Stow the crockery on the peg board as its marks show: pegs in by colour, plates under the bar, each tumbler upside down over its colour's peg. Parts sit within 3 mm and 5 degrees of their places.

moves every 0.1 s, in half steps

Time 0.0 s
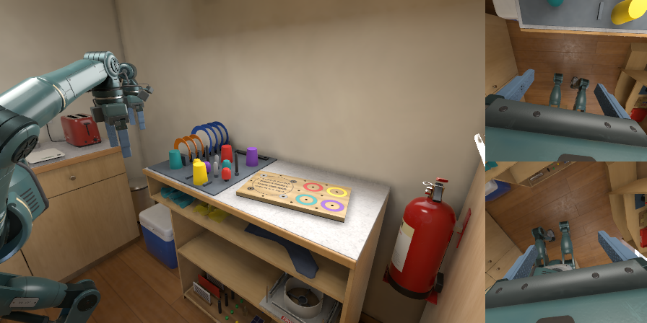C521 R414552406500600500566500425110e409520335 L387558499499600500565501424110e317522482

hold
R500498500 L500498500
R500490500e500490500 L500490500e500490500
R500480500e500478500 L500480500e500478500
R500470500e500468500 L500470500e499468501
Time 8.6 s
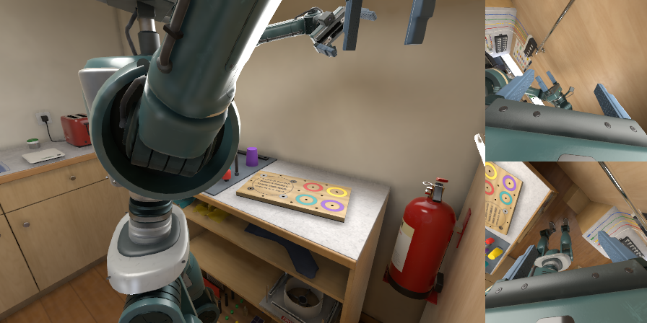C521 R550493351501600500529500404110e516462288 L572481424526520406576435507110e485483489

L520404575401466550500
L522414604398470556500
L521428629394474560500
L517450647391480563500
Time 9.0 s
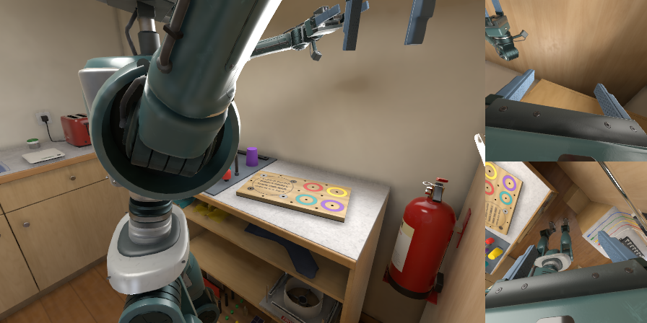C521 R550494351501600500529500404110e516462288 L576463444550468420584495555110e476495500

L512476660390486567500
L507502666388490569500
L498532665385494568500
L488564661384498570500
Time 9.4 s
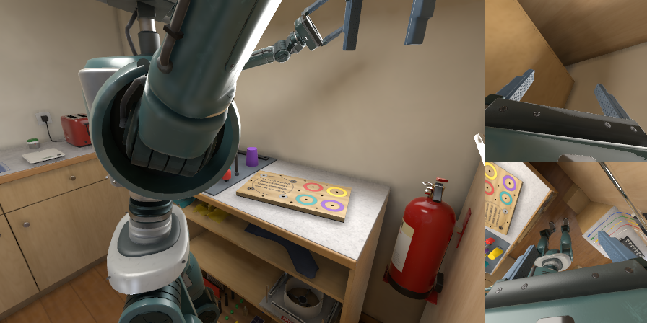C521 R550494351501600500529500404110e516462288 L578461474575451456565565539110e462507508

L476596657383500571500
L462624645384498573500
L448644628391494571500
L434656613400488569500e412532501
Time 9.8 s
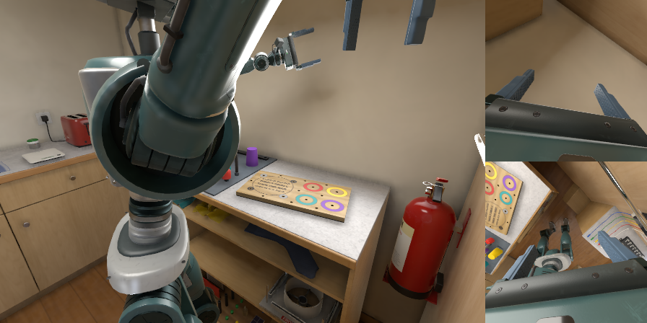C521 R550494351501600500529500404110e516462288 L571483506597476492520592466110e443514511

L420660602412482568500
L406658596424476565500
L389652590432470562500
L375644584441466562500e434502483
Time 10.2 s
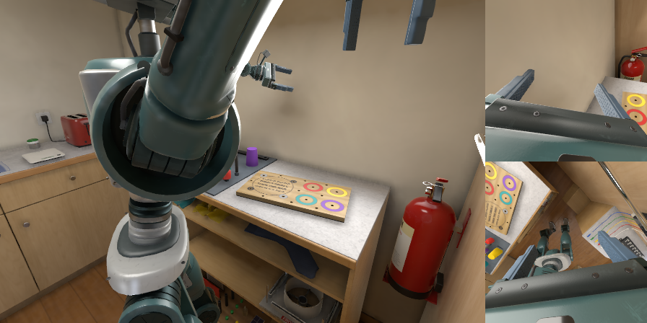C521 R550493351501600500529500404110e516462288 L550520530595530509492551415110e426519509

Re500496497 L363630576448464561500e438490482
L353616566452460557500e444486479
L343604556456458556500e448486478
L341580545461458552500e450482476
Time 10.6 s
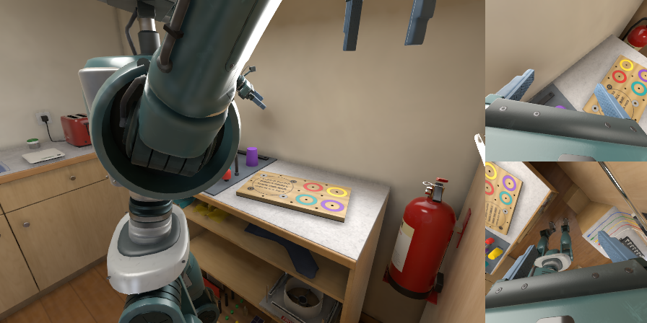C521 R550494351501600500529500404110e516462288 L523543543574566515502520402110e413516504

L347562531466458549500e461478479
L351544521469460546500e462476478
L361530511472462543500e469474480
L370518503475462538500e475476483
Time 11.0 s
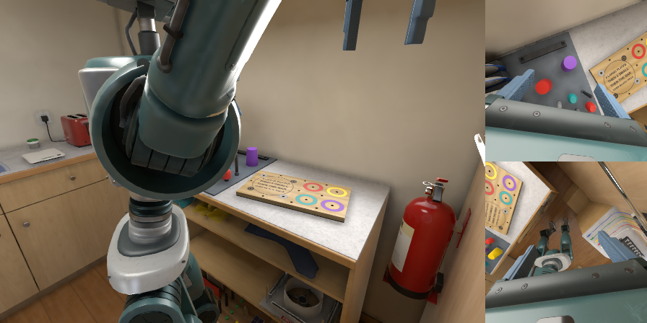C521 R550493351501600500529500404110e516462288 L487555549538592512532499405110e405511500

L381510498478466535500
L394502496482470531500
L410498493485472528500
L422494491488476525500
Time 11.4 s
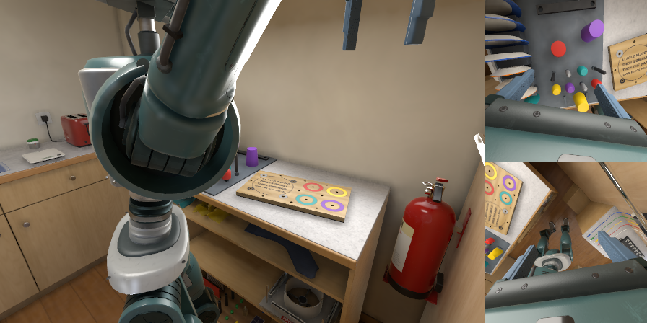C521 R550493351501600500529500404110e516462288 L467556548517598506552497415110e400507496

L435490490490480521500
L448490492493484515500
L465492492494488511500
L479496495496492507500
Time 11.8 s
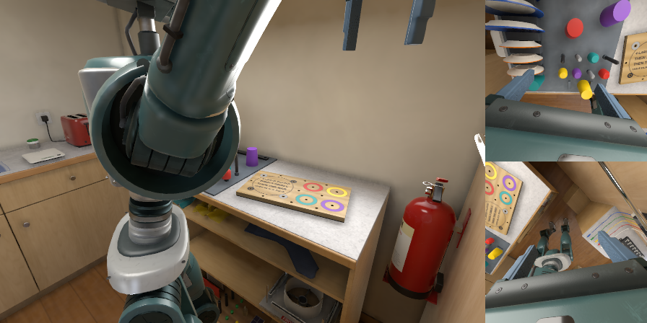C521 R550494351501600500529500404110e516462288 L453554546502600501565499424110e398504494

L490498498
hold
hold
hold
L500508500501500501460
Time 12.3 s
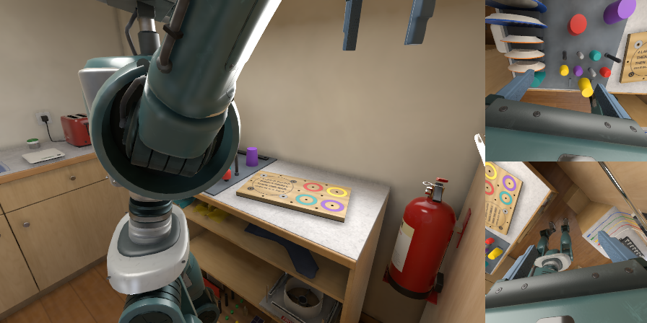C521 R550494351501600500529500404110e516462288 L452553546500600500566500425110e398504494

L500518500501500501460
L500536500500500500460
L501552501500500500460
L501572501500500500460
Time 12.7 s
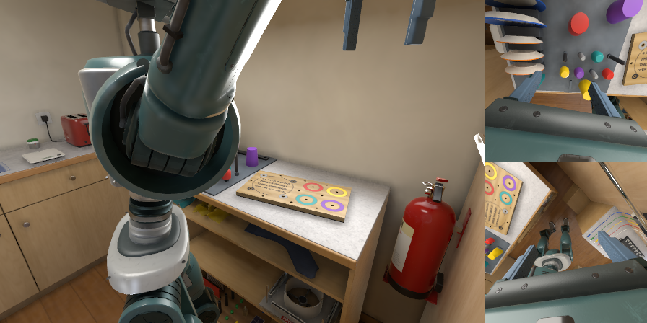C521 R550494351501600500529500404110e516462288 L452559546500600500566500425086e398504494

L500584500500500500460
L500590500500500500460
L500588500
L500576500
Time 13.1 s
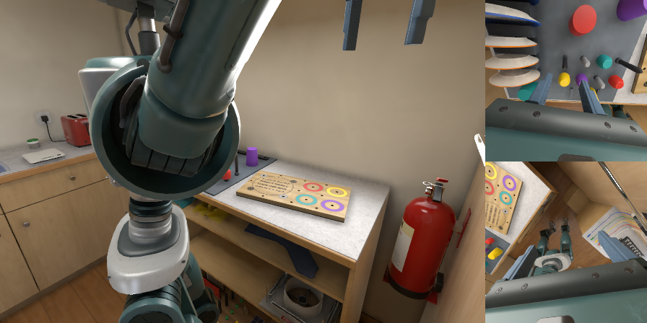C521 R550493351501600500529500404110e516462288 L452577546500600500566500425050e399506495

L500560500
L500538500
L500522500
L500510500
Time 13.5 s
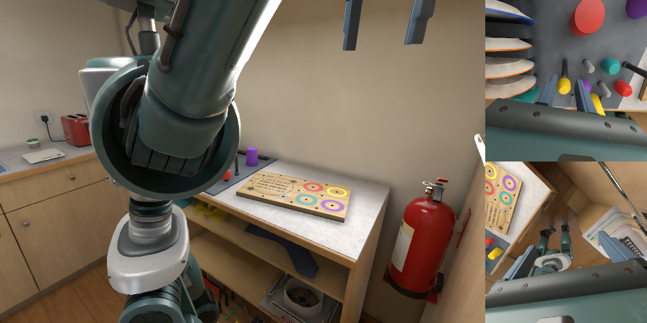C521 R550494351501600500529500404110e516462288 L452588546500600500566500425032e401507497

hold
hold
L500504500
L499512501
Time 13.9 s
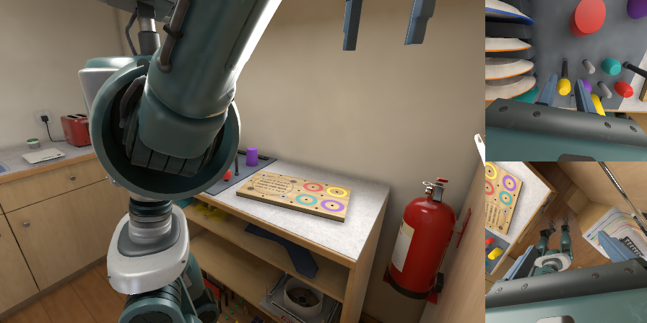C521 R550494351501600500529500404110e516462288 L452589546500600500566500425032e401507497

L497524503
L497536503
L499544501
L499548501
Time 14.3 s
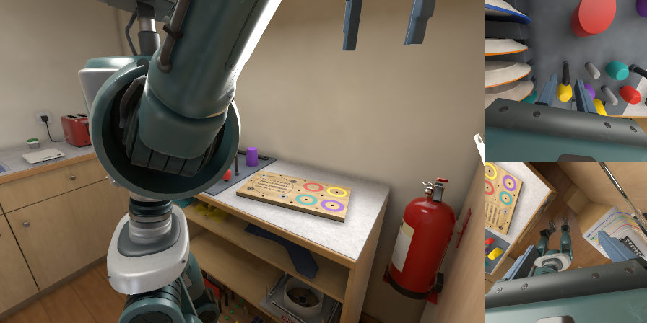C521 R550494351501600500529500404110e516462288 L451597546500600500566500425032e403508498

L499548501
L500546500
L500534500
L500520500
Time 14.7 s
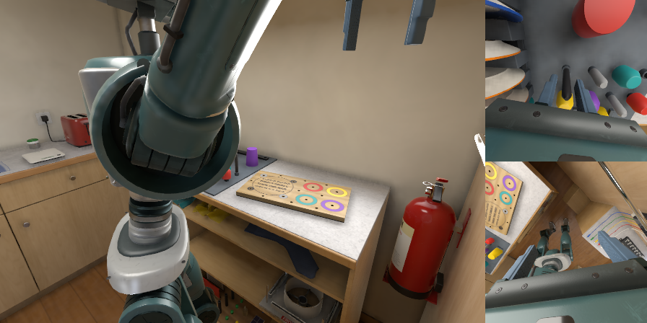C521 R550494351501600500529500404110e516462288 L451605546500600500566500425032e407511501

L500510500
hold
hold
hold
L500498500500500500468
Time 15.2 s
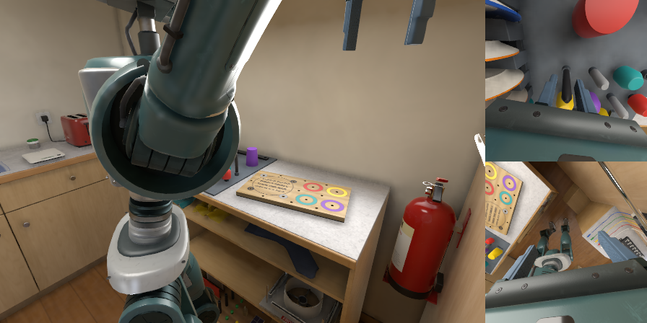C521 R550494351501600500529500404110e516462288 L451606546500600500566500425032e407511501

hold
hold
hold
hold
hold
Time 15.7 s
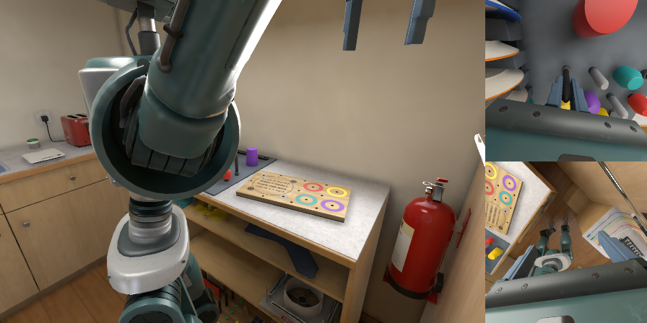C521 R550494351501600500529500404110e516462288 L451606546500600500566500425014e407511501

L500496500
L500486500
L500470500
L499452499
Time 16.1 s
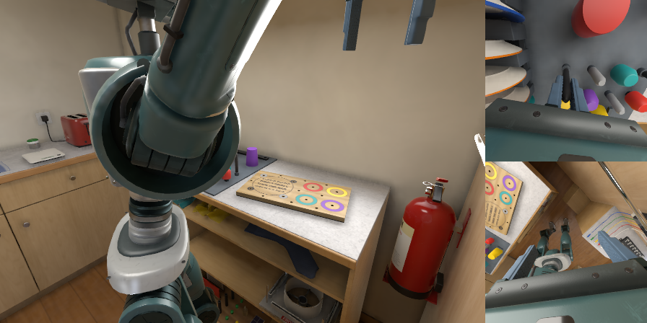C521 R550494351501600500529500404110e516462288 L451602546500600500566500425014e406510500

L499436499e476490484
L500424500e475492483
L507424496
L519436488
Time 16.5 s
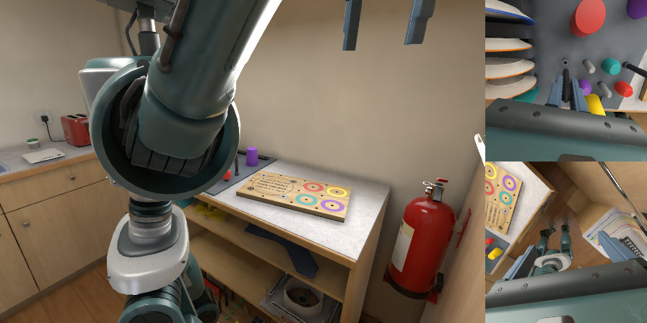C521 R550494351501600500529500404110e516462288 L452586546500600500566500425014e401508497

L537454478
L559476469
L576494460
L587506452500498500500
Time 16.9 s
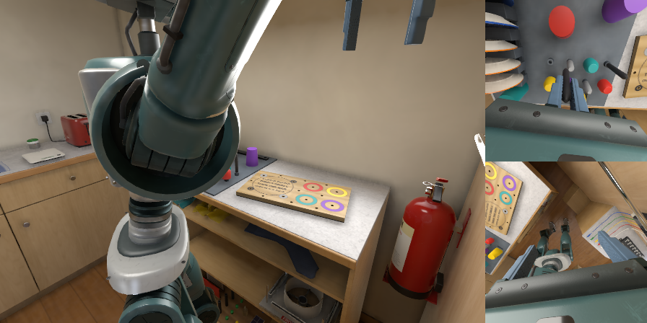C521 R550493351501600500529500404110e516462288 L465582539500600500566501425014e403508498

L593510450
L596512447
L596512447
L594512448
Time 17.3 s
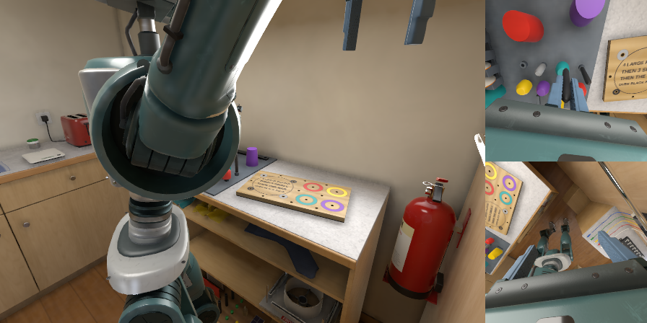C521 R550493351501600500529500404110e516462288 L485585527500600501566501425014e414513504

L593512450
L592512448
L593512447499500499500
L594510448
